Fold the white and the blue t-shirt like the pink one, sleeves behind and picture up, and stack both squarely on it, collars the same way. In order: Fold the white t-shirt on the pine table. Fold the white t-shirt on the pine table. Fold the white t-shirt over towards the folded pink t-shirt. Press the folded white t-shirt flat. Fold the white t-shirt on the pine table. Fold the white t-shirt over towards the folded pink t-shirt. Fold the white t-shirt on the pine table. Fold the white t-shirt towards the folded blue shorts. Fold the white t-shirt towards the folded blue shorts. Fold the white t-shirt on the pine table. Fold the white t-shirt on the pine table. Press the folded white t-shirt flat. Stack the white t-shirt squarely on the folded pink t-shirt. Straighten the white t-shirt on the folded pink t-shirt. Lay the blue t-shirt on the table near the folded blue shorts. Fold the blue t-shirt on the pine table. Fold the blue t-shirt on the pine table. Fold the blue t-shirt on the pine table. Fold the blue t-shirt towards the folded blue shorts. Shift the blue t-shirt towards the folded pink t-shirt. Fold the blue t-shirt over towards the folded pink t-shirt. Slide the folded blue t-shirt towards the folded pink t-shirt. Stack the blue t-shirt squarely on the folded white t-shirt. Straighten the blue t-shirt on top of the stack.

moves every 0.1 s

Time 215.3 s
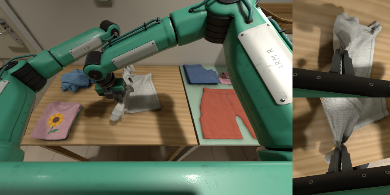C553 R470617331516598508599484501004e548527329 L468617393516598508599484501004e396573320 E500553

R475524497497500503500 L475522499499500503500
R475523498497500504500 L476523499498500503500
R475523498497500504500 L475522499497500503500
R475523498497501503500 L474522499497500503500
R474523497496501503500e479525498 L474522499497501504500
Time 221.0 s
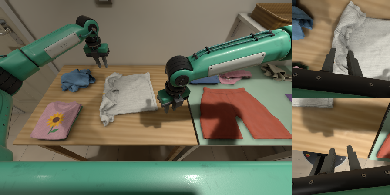C553 R528615319504600500593496536026e615532319 L440612387504600501600496501026e382568312 E500553

R480499505500506501506 L502500499500500501505
R467500508500509501500 L503503500
R458502510501511501508 L504504501500499501503
R453502511501511501500e455500519 L505505501500499501500
R453503511500511501500 L505505500500500501500
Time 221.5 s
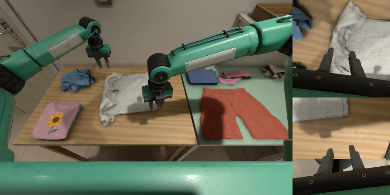C553 R510615323502600500598498521035e598533327 L441614388502600500600498502035e384569313 E500553

R454503511500510501500 L505506500500500501500
R454504511501508501504 L505506501500500501504
R454505511501507502500 L506507501500500501500
R455506510501506502500e457508508 L506508501
R455506510500505501500e456509506 L505509501500500501500
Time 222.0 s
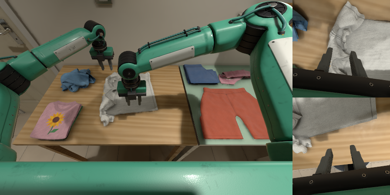C553 R485618329501600500600499506039e574536333 L444618389501600500600499502039e387570315 E500553

R454506509500504501500e455511504 L505509501
R454507509e457514502 L505511501
R455508510e456515500 L506510501
R456511509501500500500e456514497 L505511502
R458513508 L505512502
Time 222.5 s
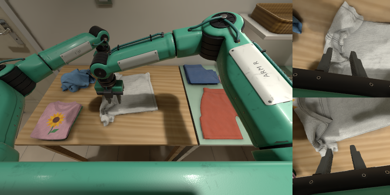C553 R460623334500600499600500502039e550542333 L446624390500600500600500502039e389573316 E500553

R466512506 L504512501
R476508504 L503508501
R488504502 L503503500
hold
hold
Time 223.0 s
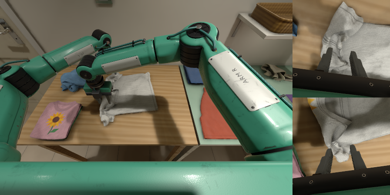C553 R449627336501600499600499502039e539547331 L448628391500600500600500502039e391574317 E500553

hold
R500499499500504501500 L500499498500499500500
R500500500500508500497 L500499497500497500500
R500500500500513500500 L501500496500495500500
R499500500501516500500 L502500495500493500497
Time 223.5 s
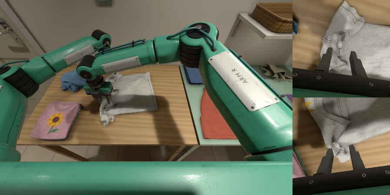C553 R449627336500600499600500491036e539547331 L447628390500600500600500506039e390575316 E500553

R499501500501518500500e496499499 L502501494500493500500
R499502500500518500497 L501501494500493500500
R499504500500518500500 L500503495500493500500
R499505500500518500500 L501505495500493500496
R499506501500518500500 L501506495500493500500
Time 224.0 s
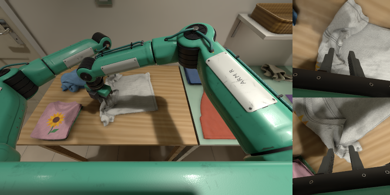C553 R448629337500600500591500459033e538548330 L448630388500600500598500519032e389576315 E500553

R499508500500518500496e494505499 L501507494501493501500
R499512500500517500500e495506499 L501510494501493501500
R499516500500516500500e496509499 L501513495500494500500
R500519500500511500500e495512499 L501517497500496500500
R500521499501506501500e494513499 L501520497500498500500
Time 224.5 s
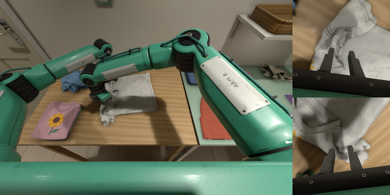C553 R447637337500600500576500435029e535552330 L448638386500600500595500530032e388580314 E500553

R500522499 L501520498
R500521499500501500500 L501520499
R501517499 L501516499
R501512499 L501512499
R501506499
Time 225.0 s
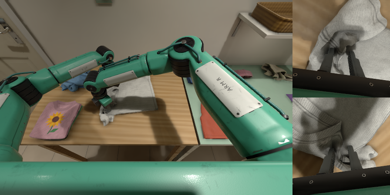C553 R447646337500600500574500433029e534556329 L448646386500600500595500531032e389583313 E500553

hold
L500499499
hold
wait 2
R501498499 L501498499
R501497499500500500490 L501498499500500500468
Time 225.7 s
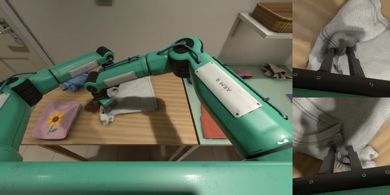C553 R446646337500600500574500433029e533556330 L448646386500600500595500531032e389584313 E500553

R501498499500500500471
hold
hold
hold
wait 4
R501494499500496500500 L500494499500501500500
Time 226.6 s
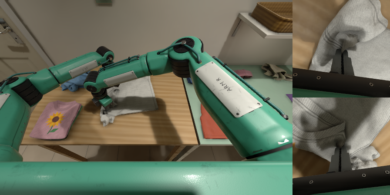C553 R446646337500600500574500433002e534556330 L448646386500600500595500531002e389584313 E500553

R500489499500492500500 L500488499500502500500
R500483499500488501500 L499481499500504500500
R499478498500485501500 L499477500500506500500
R500475498501484500500 L499475500500507500500
R500475498501483500500 L499476500500507500500
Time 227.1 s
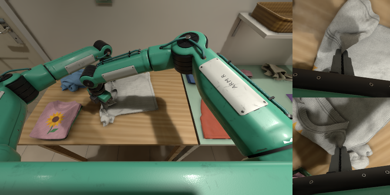C553 R446637337499600500587501451002e535552330 L447637386500600500597500523002e388579313 E500553

R500476498500483500500e502489500 L499475501500506500500
R500476497500483500500e500487499 L499475501500506500500
R501476497500483500500 L499475501500507500500
R501476497500483500500 L498476501500507501500
R501474498500483500500 L498475503500507500500
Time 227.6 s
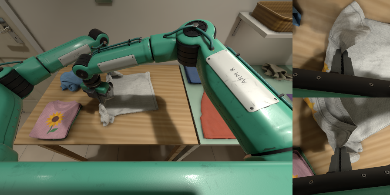C553 R446624336499600500598501481002e537545330 L446624387500600500599500511002e387573314 E500553

R502476497500484500500 L498476502500507500500
R501480497500487500500 L498480501500505500500
R501486498500490500500 L499485501500504500500
R501492498500494500500 L500492500
R501497499
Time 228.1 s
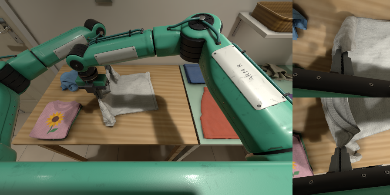C553 R446615335500600500600500502002e538541330 L445615388500600500600500502002e387569315 E500553

hold
hold
hold
hold
hold
hold
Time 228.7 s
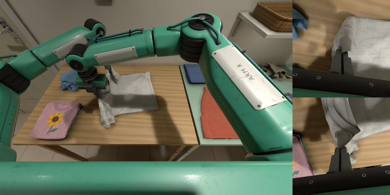C553 R446615335500600500600500502002e538541330 L445615388500600500600500502002e387569315 E500553

hold
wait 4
R503492499 L504491501
R505483499e505491500 L508482502
R508472499e508482499 L513472502
R511465498 L516466502
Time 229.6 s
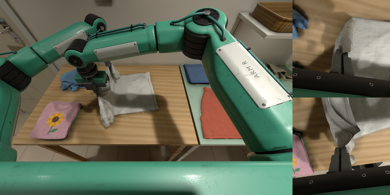C553 R448610335500600500600500502002e540537330 L448609389500600500600500502002e389567317 E500553

R514463498 L517463502
R515463498 L517462502500500501500
R516463498 L517462501
R517463497e509492501 L517462501e516475508
R519463497e518480497 L517463500e514470506
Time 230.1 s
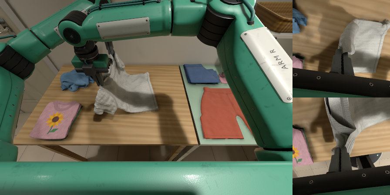C553 R455590335500600500600500502002e548528329 L456590390499600500600501502002e396556322 E500553

R521464497 L517463500e515467505
R522464497 L516464499e515468504
R522465496 L516465499e516468503
R523466496500499500500 L516466498501499500500e515468501
R524468495500497500500 L516467497501497500500e516474501
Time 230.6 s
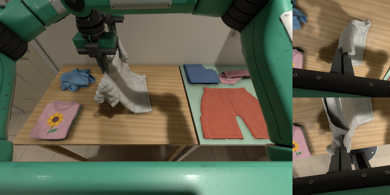C553 R466572334499600500600501502002e560517327 L464572391499600500600501503002e403538323 E500553

R526468494500495500500 L516467496500496500500e517474500
R527469493500494500500 L516469496500494500500e517475500
R528470493500493500500 L515470495500493500500e517475499
R529472492500492499500 L514471494500492500500e516475497
R530474492500490499500 L512473493501491500500e513478496
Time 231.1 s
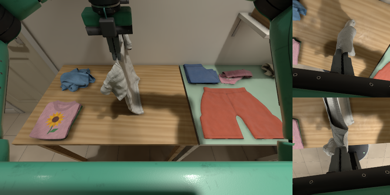C553 R480556331499600501599501514002e573511324 L472556389499600500599501514002e411524322 E500553

R531476493500489500500 L511475491501489500500e510482496
R533480494500486500500 L506480489501486500500e504484495
R534485495500484500500 L500485487501484500500e497483492
R530490496501483499500 L495489483501483499500e489487490
R526493497501483499500 L491492481501482499500
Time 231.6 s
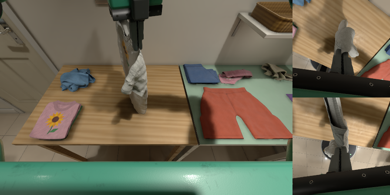C553 R497547329499600501592500539002e588510321 L473547383499600501592500539002e409515318 E500553

R522494498502482499500 L488494480502482499500
R521495498502482499500 L487494480502482500500
R519496498502482499500 L488495478502483500500
R518497498503483499500e516499494 L489496477503483499500
R516497498503483499500e517491489 L488497476503483499500
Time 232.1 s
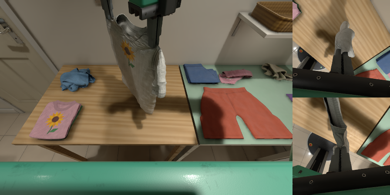C553 R507545329500600505575497566002e598513320 L467544372500600506575497566002e398512311 E500553

R514497497503482499500e514495491 L488497475502482499500
R512498497502482498500 L490498474502482499500
R511498498502483498500 L492499474502482499500
R509499498502483498500 L493499473503483498500
R508499497503482498500e509499496 L493499471503483498500
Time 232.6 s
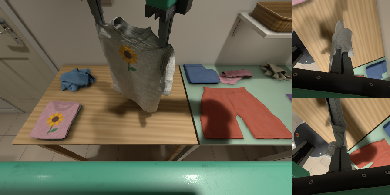C553 R514544328500600509550492586002e604513317 L463544359500599510550491586002e387510303 E500553

R507499496503482498500e510492491 L493498469503483498500
R507499496503483498500e509495493 L494498468502482498500
R506500496503483498500e506502498 L495499466502482498500
R506499496503483498500 L495499465502483498500
R505499495503484497500 L496499462503484498500
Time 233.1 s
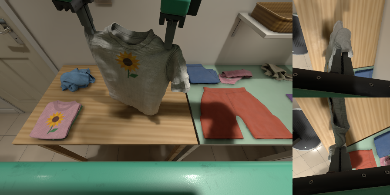C553 R517544327499599515519485597002e608511315 L459544342499599515519485597002e378507293 E500553

R504500493502486497500 L497499460502486497500
R503500491502489498500 L498499459501489498500e488494482
R502500489501492499500 L498499459500492499500
R502500479500494499500 L500500459500494499500
R501500470500496499500 L501500461
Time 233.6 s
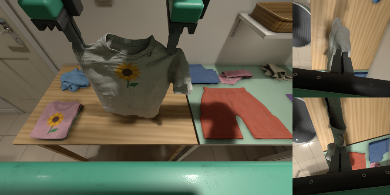C553 R518545322499598517500483598002e609512315 L459545321499598518500482598002e371505283 E500553

R501500470 L500500468500498500500
R501501477 L500500477
R501501487 L501500488
L501500496499500500500
hold
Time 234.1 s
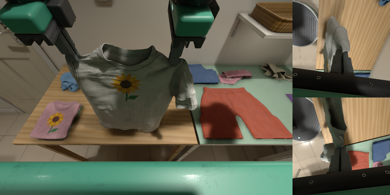C553 R518545312500598518499482598002e609511314 L459545311499598518498482598002e370505280 E500553

hold
hold
hold
R500499498
L500499499
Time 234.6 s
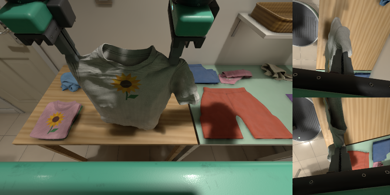C553 R518545312500598517499483598002e609511314 L459545311499598518498482598002e370505280 E500553

hold
hold
hold
hold
hold
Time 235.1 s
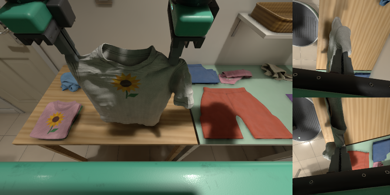C553 R518545312500598517499483598002e609510314 L459545311499598518498482598002e370505280 E500553

hold
hold
hold
hold
hold
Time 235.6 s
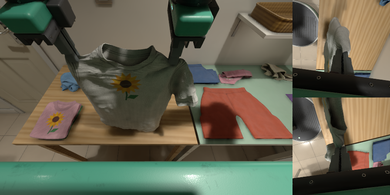C553 R518545312500598517499483598002e609510314 L459545311499598518498482598002e370505280 E500553

R501503503 L500503503
R501508509499499500500 L499508509499500500500
R501514516498499500500e503512505 L499514516498500500500
R501518521498500500500e503514506 L499518521498499500500
R501520523498500500500e502516507 L499520523498499500500
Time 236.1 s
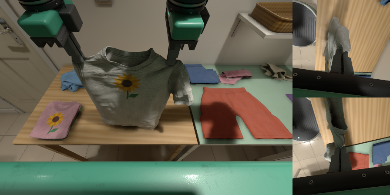C553 R518551319499599515498485599002e610515316 L458551318500599515498485599002e370508283 E500553

R501520522498500500500 L499520522498500500500
R501520522498500500500 L500520521
R501519522 L500520522499500500500
R501520522499500500500 L500520522498500501500e505507512
R501520522498500500500 L500520522
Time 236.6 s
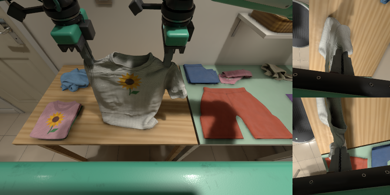C553 R518562331499599511498489599002e610523319 L458562330500599511498489599002e371513290 E500553

R501521522 L500520521499500500500
R500521521499500500500 L500521521498500500500
R500520521499500500500 L500521522
R500520522498500500500 L500521522499499500500
R501520521e497512505 L500520521499499500500
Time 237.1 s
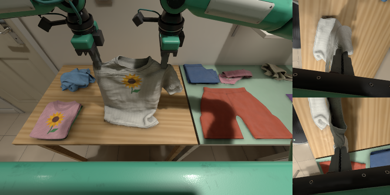C553 R518573343499600507498493600002e609532323 L457573342500600508498492600002e374518296 E500553

R501521521499500500500e496512505 L500520521499500500500
R500521521499499500500e496512505 L500520521
R500521521 L500521522499500501500
R500521521499500500500 L500521522
R501521521 L500521521499500500500
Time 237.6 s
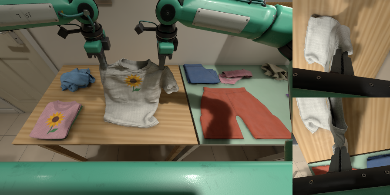C553 R517585355500600505498495600002e607538325 L457585354499600506498494600002e378524303 E500553

R501521521499500500500 L500521521499500500500
R501521522 L500521521499500500500
R500521522499500500500 L500521521e512509513
R500521521 L500521521
R501521521 L500520521499500500500
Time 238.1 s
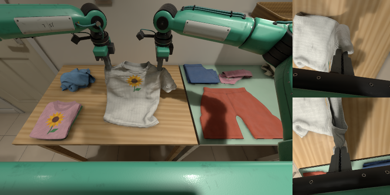C553 R517597367500600503498497600002e603545328 L457597366500600504498496600002e382529309 E500553

R501521521500500500500 L500521521
R500521522 L500521522
R500522521499500500500e488510505 L500522521
R501521521 L499521521500500501500
R501521521 L499521521
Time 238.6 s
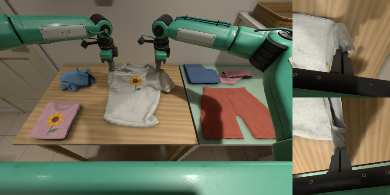C553 R517608379500600501498499600002e598551330 L457608378500600502498498600002e389536315 E500553

R501521521 L500521521499500500500
R500522521500500500500 L500521521
R500522521 L500521521
R501522521 L500522521
R501522521500500499500 L500522520
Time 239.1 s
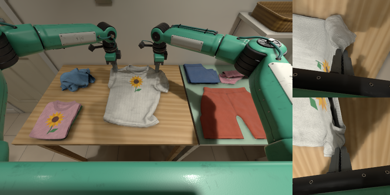C553 R517621391500600500498500600002e591558332 L456620390500600501498499600002e396544321 E500553

R500522521 L500522520
R500522520500500500500 L499522520500500501500
R501522520e477512504 L500522520
R501523520 L500522520
R501522520 L500522520
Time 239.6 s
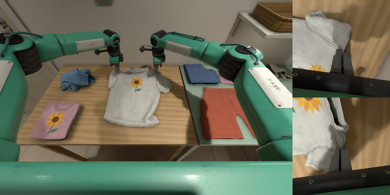C553 R516633402500600500498500600002e580565334 L456633401500600500498500600002e406554326 E500553

R500523519 L500522520
R500522519 L500522519
R500518515 L500518514
R501513510 L500512510
R501506504 L500505505
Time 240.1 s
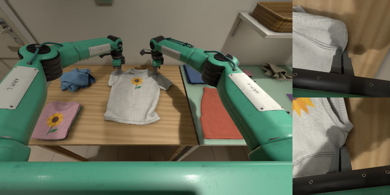C553 R516644411500600499498501600002e567572333 L456644410500600500498500600002e417563329 E500553

R501501500
hold
hold
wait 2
L499499499
hold
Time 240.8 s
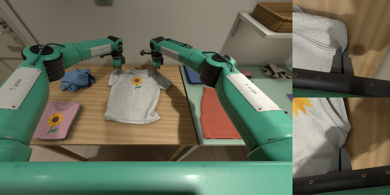C553 R516645412500600500498500600002e566572334 L456645411500600500498500600002e417563329 E500553

hold
hold
R501498499500500500512 L500497499500500500512
R501497499500500500522 L500496499500500500522
R500496498 L500496498
R500495498 L501496498
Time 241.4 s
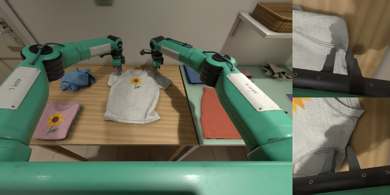C553 R516644412500600500498500600024e566572334 L456644411500600500498500600024e417563329 E500553

R501491500 L500491500
R501485501 L501484501
R500476499 L500475499
R500472496 L500472497
R501480496 L500480496
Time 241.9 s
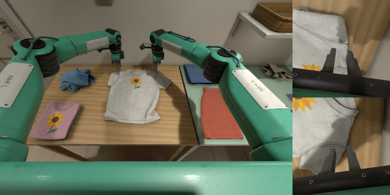C553 R516634412500600500498500600024e568568334 L456634411500600501498499600024e415558329 E500553

R501492497 L501492498
Re493498501
hold
hold
hold
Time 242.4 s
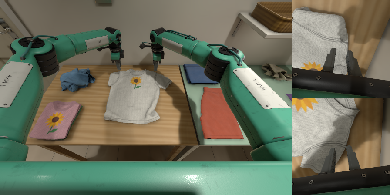C553 R516633412500600500498500600024e569566334 L456633411500600500498500600024e415557329 E500553

hold
R498497489500503500500 L501498497500502500500
R496493478500507500505 L502496495500504500505
R493489465500512500500 L503493493500507500500
R490487456500515500508e530492496 L504492492500509500504
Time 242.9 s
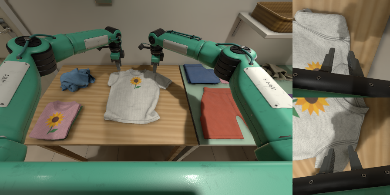C553 R514631401500600500511500599033e577564334 L456632410500600500506500600033e414556328 E500553

R488487452500516500500e525491497 L504492491500511500500
R488487452499517500503e520492497 L504492491500511500503
R487489452499517500500e515495497 L504492492500512500500e500494499
R486490454499517500500e510495498 L504493492500513500500
R485491455499517500500 L504493492500513500500
